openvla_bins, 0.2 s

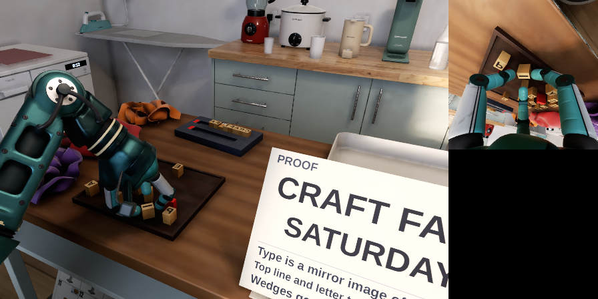R -144 93 596, 8 64 76, -95 -18 25, 33, tips 0 -25 152, 22 12 152, -21 12 152. Base. Camera 406, 2 -88 -47

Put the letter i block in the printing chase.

128 131 130 128 128 128 56 128 128 128 128 128 128 128 128 128 128 128 128
